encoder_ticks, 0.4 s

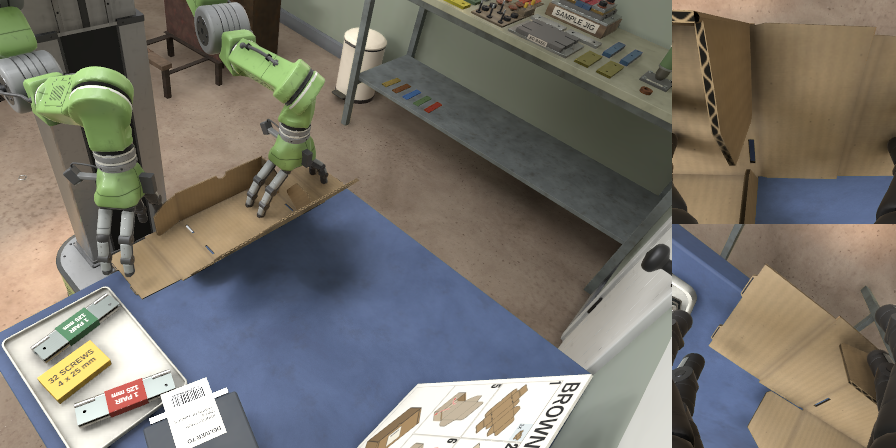R joints -1 -20 46 92 47 -136 -78, 466 -205 39, 20 -5 -98, -61 77 -17, 126, tips 18 -72 146, 18 72 147, -18 74 146, -18 -72 146. L joints -11 -11 63 50 45 -128 -34, 504 116 6, 1 0 -100, 1 100 0, 126, tips 18 88 138, 18 -88 137, -18 -88 138, -18 88 137. Torso joints 728. Base. Camera 1033 -434 700, -41 58 -71, 71 69 16
2035,1824,2570,3096,2588,503,1155,126,18,-72,146,18,72,147,-18,74,146,-18,-72,146,1925,1924,2765,2622,2563,597,1657,126,18,88,138,18,-88,137,-18,-88,138,-18,88,137,728,0,0,2048

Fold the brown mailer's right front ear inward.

1982,1905,2667,2857,2628,425,1567,126,18,-74,146,18,74,147,-18,74,147,-18,-74,147,1926,1925,2752,2621,2556,610,1652,126,19,86,139,18,-86,139,-18,-86,139,-18,86,138,728,0,0,2048
